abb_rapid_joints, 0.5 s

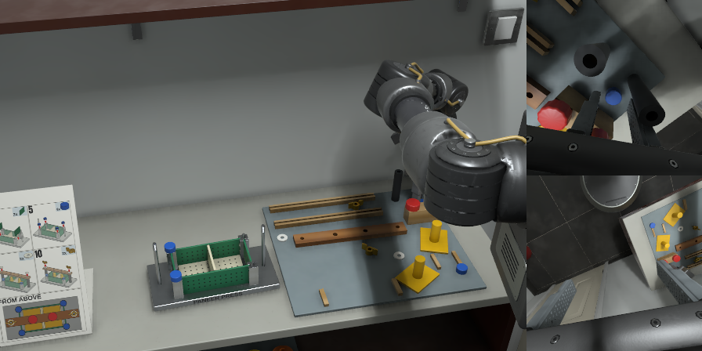R joints 156 6 -125 118 -34 46 -154, 382 -62 450, 0 0 -100, 0 100 0, 110. L joints 82 10 -113 56 -65 6 1, 618 167 44, 0 0 -100, 66 -75 0, 38. Torso joints 841. Base. Camera -712 527 1066, 81 2 -59, 1 -100 -1
T_ROB_R: MoveAbsJ [155.7,5.7,-125.3,118.4,-33.9,46.0,-154.5], vmax, fine, tool0;
T_ROB_R: g_MoveTo 110.0;
T_ROB_L: MoveAbsJ [82.0,9.6,-112.9,56.4,-65.5,6.2,1.3], vmax, fine, tool0;
T_ROB_L: g_MoveTo 37.8;
Set_torso [840.8];
Set_base [0.0,0.0,0.0];

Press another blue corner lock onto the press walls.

T_ROB_R: MoveAbsJ [155.7,5.7,-125.3,118.4,-33.9,46.0,-154.4], vmax, fine, tool0;
T_ROB_L: MoveAbsJ [79.9,8.7,-113.6,54.0,-63.8,5.9,0.3], vmax, fine, tool0;
